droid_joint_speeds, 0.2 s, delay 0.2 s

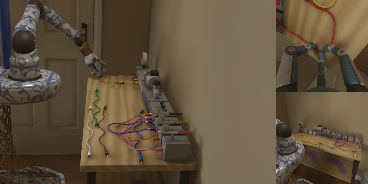R joints -95 63 -51 98 29 26 -127, 444 413 18, 52 -10 -85, -84 15 -53, 21, tips 0 -32 147, 11 6 146, -12 2 146. Torso joints 531. Base. Camera 421 -1585 660, 13 93 -35, 99 -11 6

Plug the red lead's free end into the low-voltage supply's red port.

[-0.07, -0.14, -0.22, 0.05, 0.11, 0.15, -0.24, 0.84, 0.000, 0.000, 0.000, -0.002, -0.007, 0.005, 0.000, 0.000, 0.000, 0.002, 0.000, 0.000, 0.00]
